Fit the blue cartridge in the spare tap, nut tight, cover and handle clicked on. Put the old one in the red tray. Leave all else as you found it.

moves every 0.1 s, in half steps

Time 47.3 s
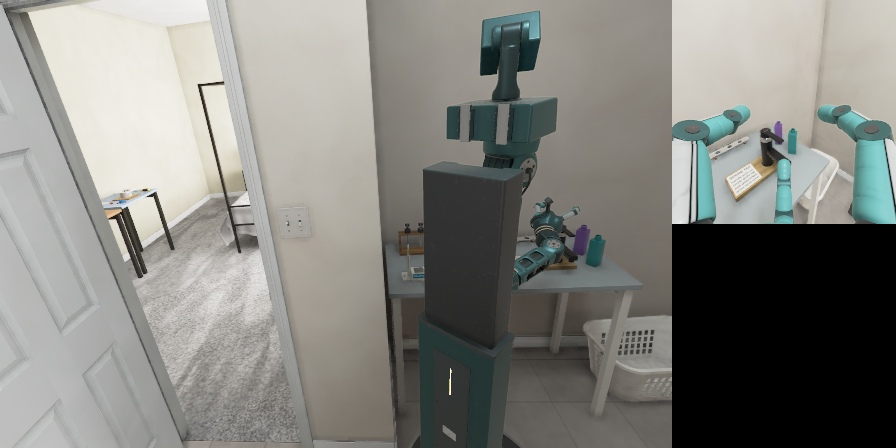C522 R693632547577497564556550434089t500447653i546526653m454526653e598648472

hold
hold
R496508496493500507500
R495518493485500513500
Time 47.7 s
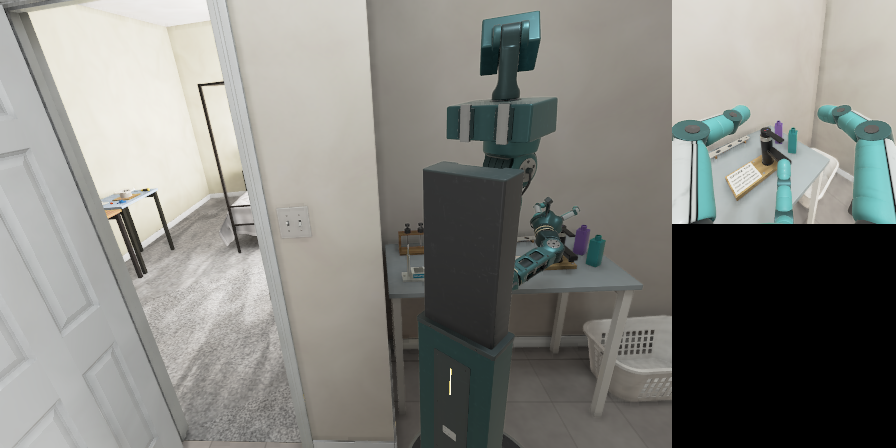C522 R692633546577499564556550434089t500447653i546526653m454526653e597648472

R493526493480498518500
R491530491478498522500
R491532489476500524500
R491534489474500524500
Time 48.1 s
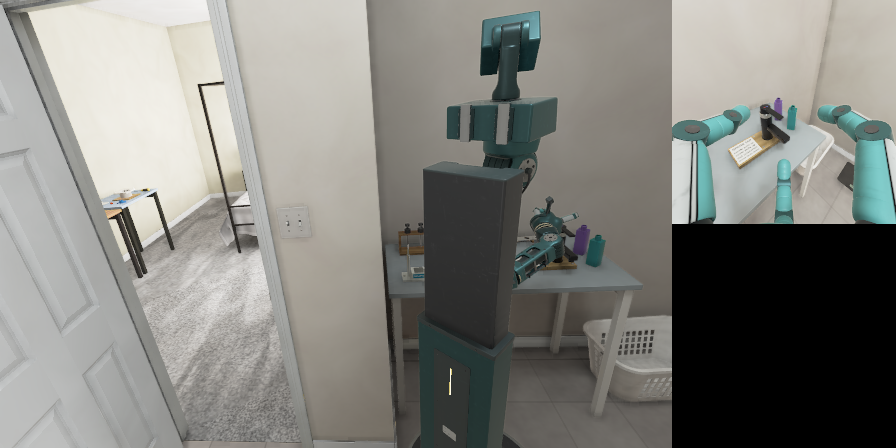C522 R691640544575520563549546426089t500447653i546526653m454526653e595648472

R491534491474498524500
R493532491476498524500
R493532491476500524500
R493532491476500524500
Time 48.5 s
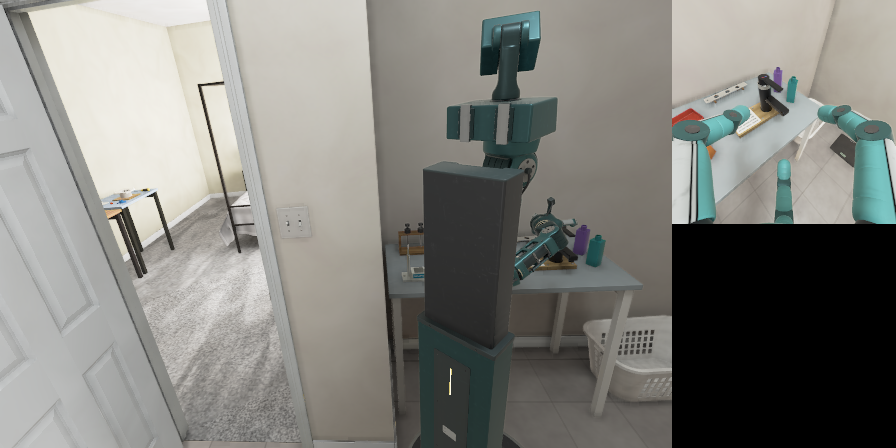C522 R689647542569544557542540419089t500447653i546526653m454526653e597648472

R495526493480500520500
R497518494485500515500
R496510498
hold
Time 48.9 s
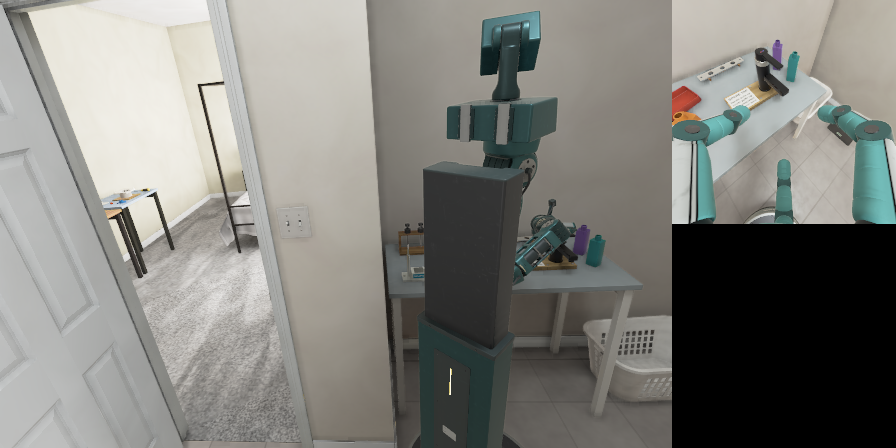C522 R688652541564557552538535414089t500447653i546526653m454526653e600648473

hold
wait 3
R500498500
R500496500
hold
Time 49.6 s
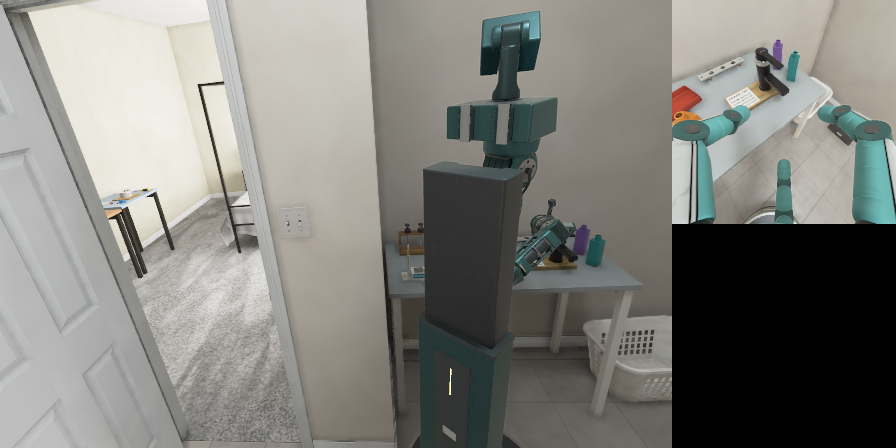C522 R688652541564557552538535414089t500447653i546526653m454526653e600648473

hold
hold
B504500498
B516500494
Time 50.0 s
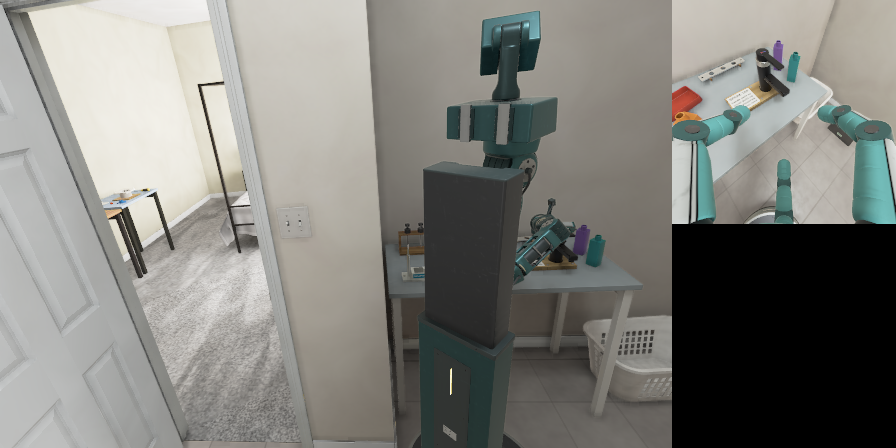C522 R688651542564557552539535415089t500447653i546526653m454526653e600648474

B533500485
B546499474
R515508510 B550498468
B546497470
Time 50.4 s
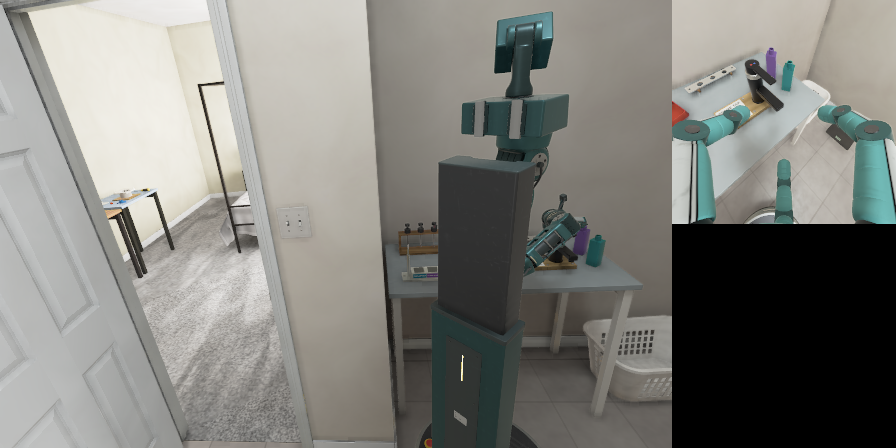C522 R706652550566557549535535413089t500447653i546526653m454526653e614648484

B534498477
B517498486
R483492490 B511498499
B519498517
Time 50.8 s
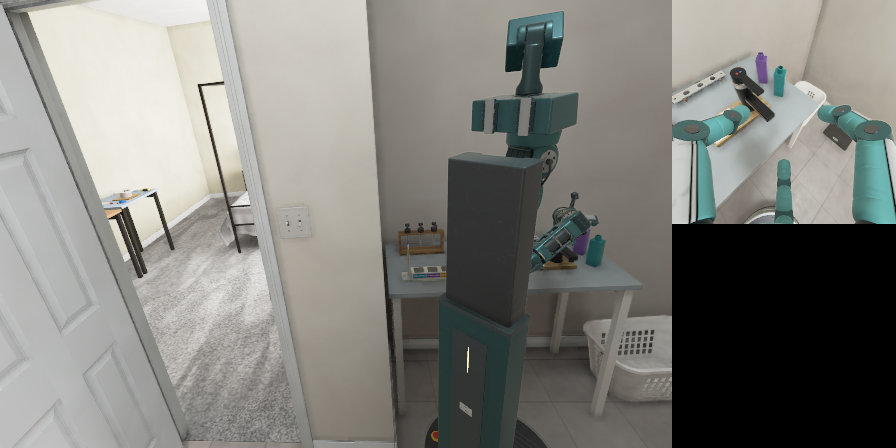C522 R714651552567557548533535412089t500447653i546526653m454526653e622648490

R496498500 B535499535
R513508511 B548500545
R520512518 B556501550
R515508514498498502500 B555501549
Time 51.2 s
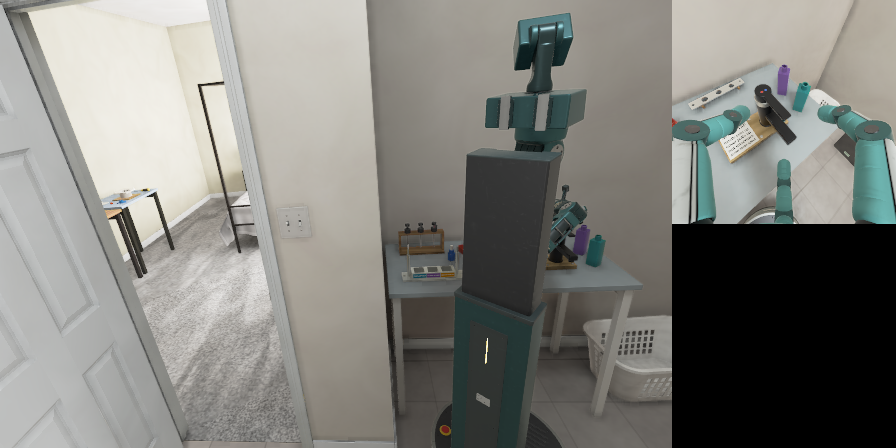C522 R721652578560557556544535417089t500447653i546526653m454526653e635648502

R500500502 B547500543
B534499532
B517499518
hold
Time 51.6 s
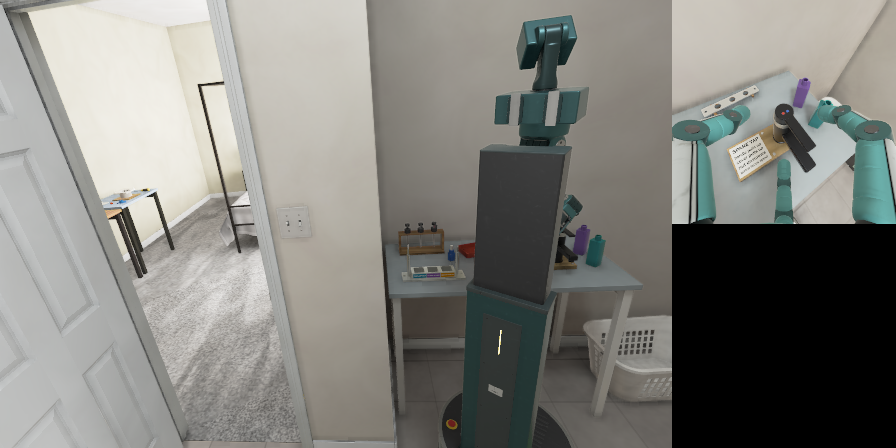C522 R722652594555558561551534421089t500447653i546526653m454526653e645648514

hold
hold
hold
hold
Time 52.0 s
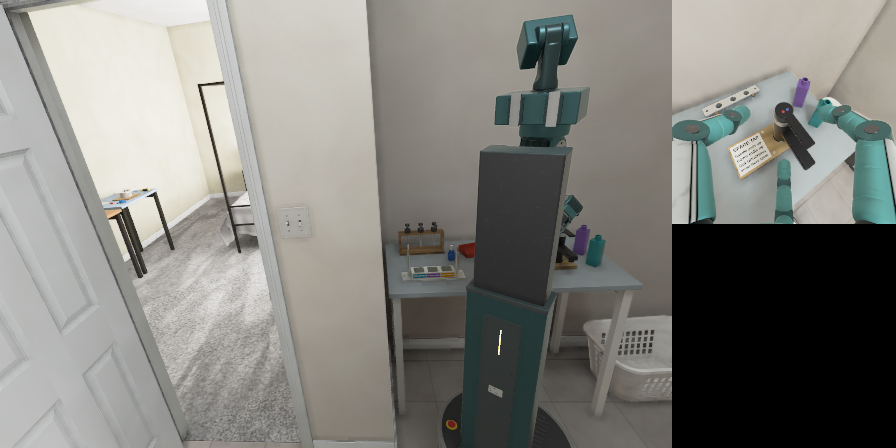C522 R721651592555557561551535421089t500447653i546526653m454526653e645648513

R502502502
R500500500500502500500
hold
hold
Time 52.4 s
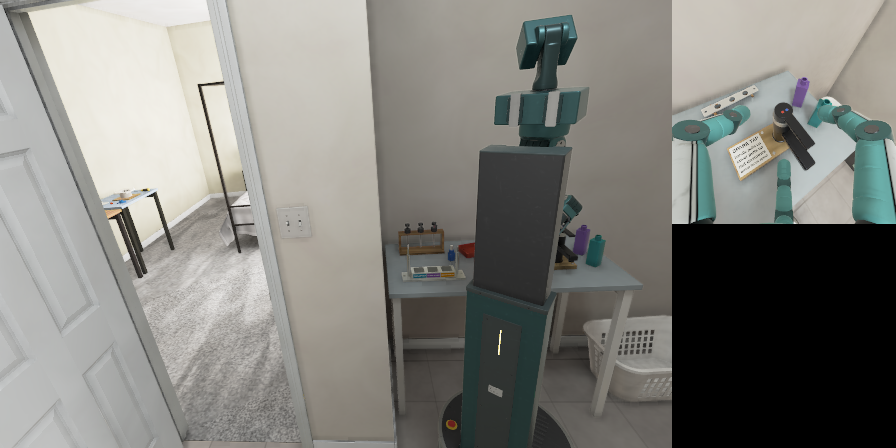C522 R722651592556557560550535421089t500447653i546526653m454526653e645648513

hold
R507504509493506509500t500504500i497498500m503498500 B500500500
R516506518488510519500t500509500i492495500m508495500
R522504524483514527500t500512500i490494500m510494500
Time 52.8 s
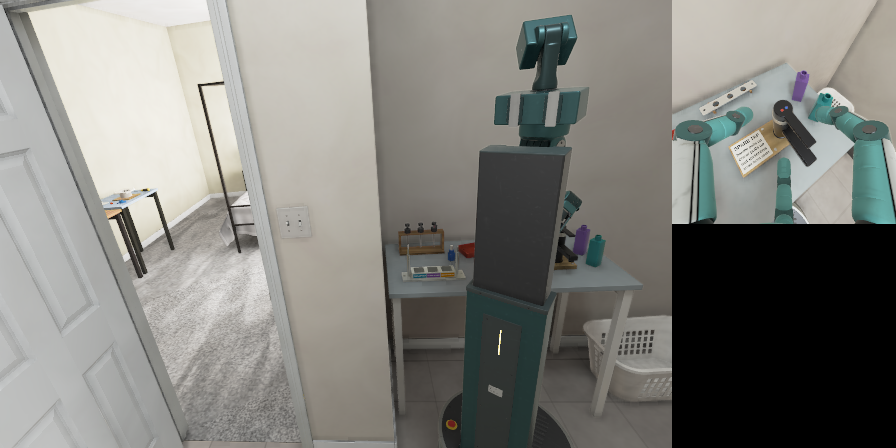C522 R724653594553565554543534417079t500453653i542524653m458524653e649648515

R524506524481516528500t500507500i494496500m506496500
R524506524481518530500t500510498i488493497m512493497
R522508524481518530500t500502500i498499500m502499500
R522506524481518530500t500507498i492496498m508496498
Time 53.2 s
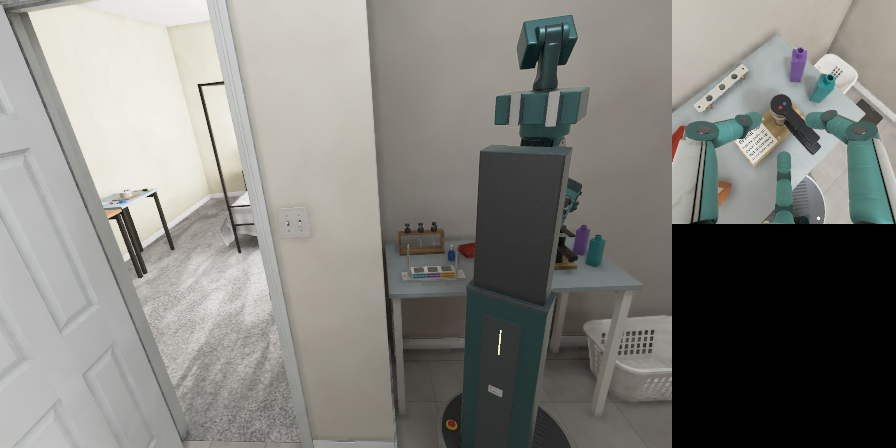C522 R728655599543582537525529408060t500461652i533519652m467519652e662648525

R524508524481516528500t500500501i501501501m499501501
R524508524481516528500
R524508524481518530500t500498501
R524506524481518530500
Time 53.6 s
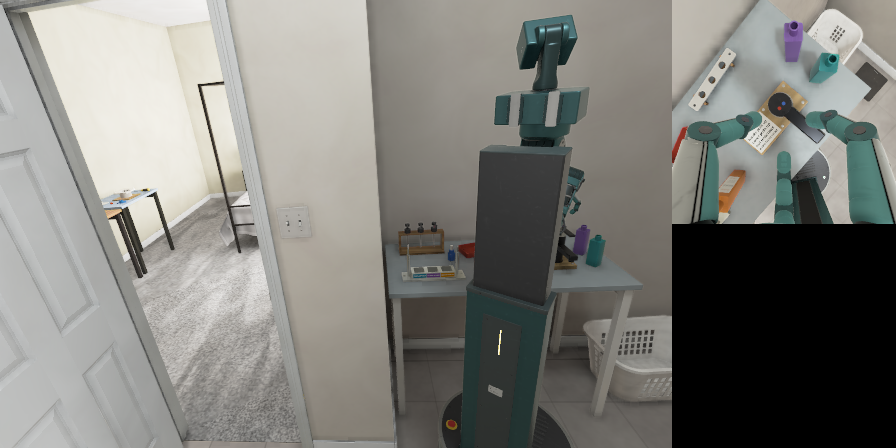C522 R733657604527594521507519402060t500462653i533519652m467519652e675643537

R524508524483516528500
R524510524483516528500
R524514522481516528500
R522524520484514525500
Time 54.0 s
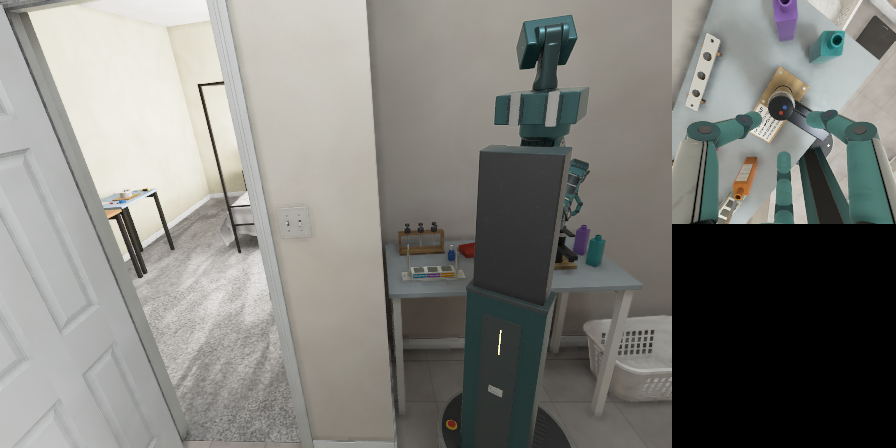C522 R737659608508600505493506400060t500461653i533519652m467519652e687635548

R518536518486512521500
R511538511493508513500
R504530504497504506500
R500516500
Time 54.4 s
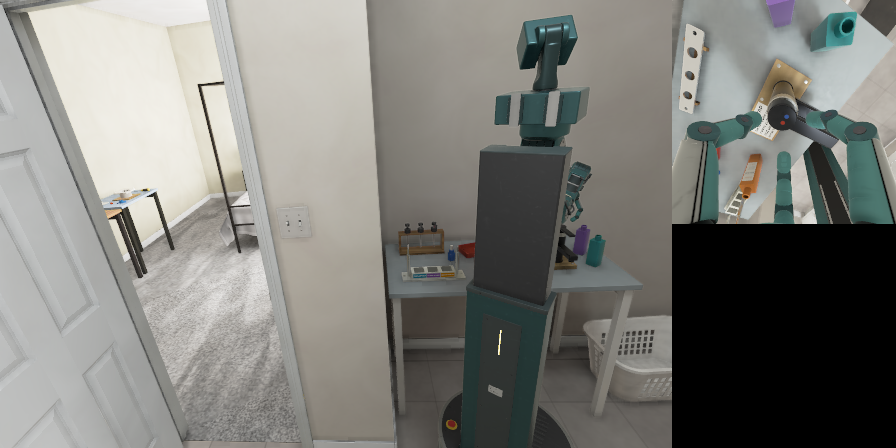C522 R739667610499600500488500401060t500461653i533519652m467519652e691631552

hold
R500500500
hold
hold
R500514502
